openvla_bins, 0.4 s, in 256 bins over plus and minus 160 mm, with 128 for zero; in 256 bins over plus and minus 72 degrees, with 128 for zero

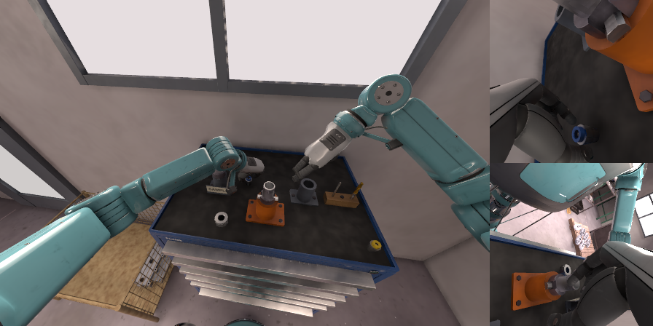R 154 28 428, -18 54 82, -82 38 -43, 29, tips 15 15 124, 15 76 125, 6 44 74. L 16 55 609, -15 47 87, -92 26 -29, 21, tips 16 -22 124, 16 -72 125, 6 -43 74. Base. Camera 479, 0 -75 -66

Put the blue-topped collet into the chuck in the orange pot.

197 122 134 129 145 144 68 128 131 128 128 126 128 129 128 127 128 131 131 128 128 128 32 128 125 128 128 132 128 128 128 128 128 128 128
